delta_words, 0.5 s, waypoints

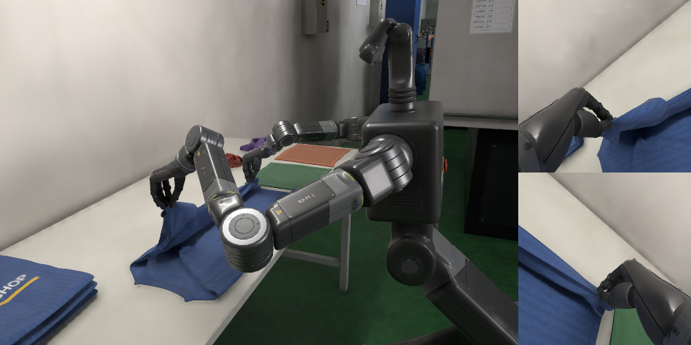R -48 549 1493, -12 99 6, -90 -14 40, 0, tips 12 42 125, 21 53 126, 1 51 126, -12 47 122, -27 49 110. L -251 444 1047, -13 99 5, 90 14 -41, 0, tips 15 -39 125, 22 -50 126, 8 -50 126, -12 -47 122, -28 -49 109. Base. Camera 1405, -1 33 94, 100 3 0

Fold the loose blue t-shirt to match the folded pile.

R right 3 down 1 near 2 tipaway 1 tipleft 2t509544475i498476488m504486492r500500500l500500500 L right 23 down 18 near 10 ccw 6 tipleft 1t506455474i496524488m496513493r500500500l500500500 B500500500
